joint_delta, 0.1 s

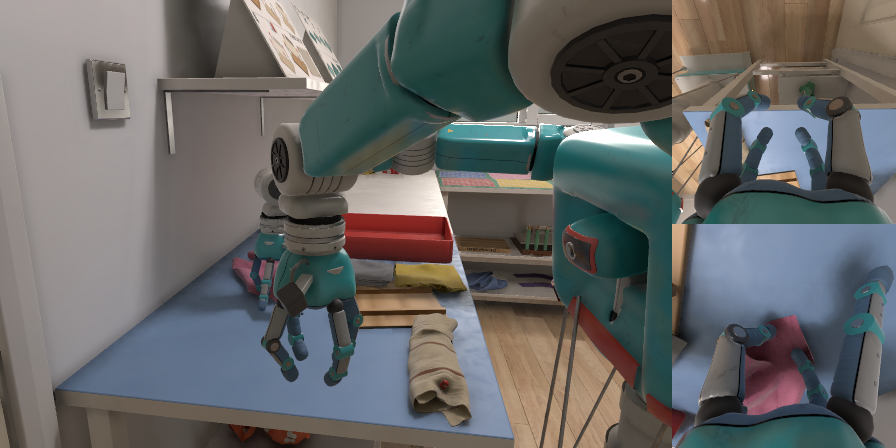R joints 97 32 -102 46 114 -73 32, 633 -201 13, 1 0 -100, 100 -5 0, 28, tips 0 -21 123, 92 0 112, 0 21 123, -96 0 109. L joints 118 58 -110 101 -65 67 98, 483 208 109, 0 0 -100, 74 67 0, 44, tips 0 29 123, 29 0 123, 0 -29 123, -28 0 123. Torso joints 297. Base. Camera 405 646 371, 12 -96 -24, -99 -13 0

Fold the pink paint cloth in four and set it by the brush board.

R502480505499495501520495t500504499i503500497m500494498r501500501 L500500500499500500499501i500500500m500500500r500500500 B500500500
